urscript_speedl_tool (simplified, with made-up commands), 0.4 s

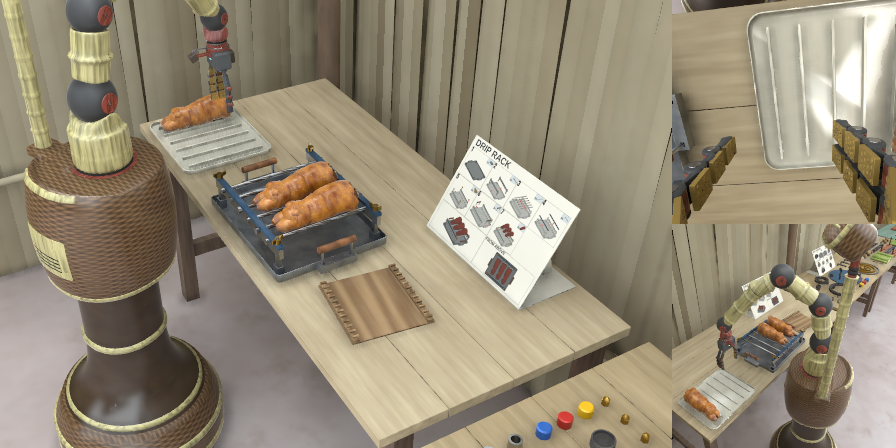R -355 1266 2423, 3 100 -2, -44 4 90, 98. Base. Camera 1462, 0 58 81, 100 0 0

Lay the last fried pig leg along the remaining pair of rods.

speedl(in_tool([0.027, 0.282, 0.039, -0.02, 0.04, 0.02]), a=5)
rq_move(65)
set_base([0.000, 0.000, 0.000])
